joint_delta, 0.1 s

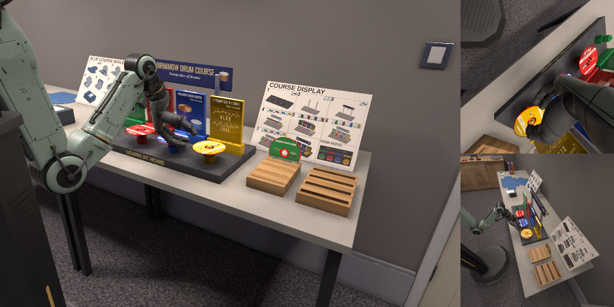R joints 37 4 132 -4 -107 -109, 402 -319 134, 4 -82 -58, 52 51 -69, 49, tips 19 22 148, 31 90 149, 8 90 149, -13 48 79. Torso joints 619. Base. Camera -493 -425 485, 91 -4 -41, -2 -100 4

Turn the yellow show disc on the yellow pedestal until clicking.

R590572440637471641500t500501500r500500500 B500500500
